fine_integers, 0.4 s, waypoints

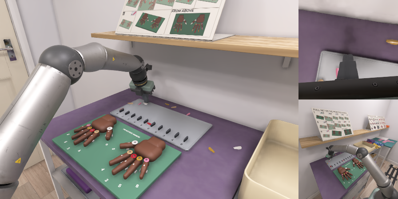R 748 169 20, 39 10 -91, 25 -97 0, 0. Base. Camera 125 -398 414, 68 60 -42, 65 -76 -2
74814,16945,2001,-30013,-3780,-6327,0,0,0,0

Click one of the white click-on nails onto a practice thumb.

70652,15867,2008,-30015,-3779,-6322,0,2,-4,0
